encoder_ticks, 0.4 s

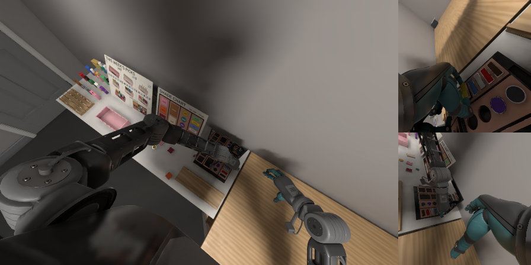R joints -17 43 -1 132 53 -68 -17, 379 -233 263, 0 1 -100, 70 71 1, 96, tips 15 -12 123, 21 106 124, 4 106 125, -13 107 122. L joints 46 15 -98 72 48 -28 -20, 425 -59 17, 24 10 -97, -4 99 10, 23, tips 16 -21 106, 17 -73 107, 6 -45 63, -10 -43 56. Torso joints 718. Base. Head 35 69. Camera 206 32 896, 30 21 -93, 57 -82 0
1860,2533,2033,3546,2647,1270,1851,96,15,-12,123,21,106,124,4,106,125,-13,107,122,2566,2214,932,2863,2589,1733,1817,23,16,-21,106,17,-73,107,6,-45,63,-10,-43,56,718,0,0,2048,2446,2831

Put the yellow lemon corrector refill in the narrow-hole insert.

1860,2533,2033,3546,2646,1271,1850,96,15,-12,123,21,106,124,4,106,125,-13,107,122,2514,2210,1024,2838,2631,1699,1706,8,17,-27,104,18,-66,105,6,-45,62,-10,-43,56,719,0,0,2048,2445,2831
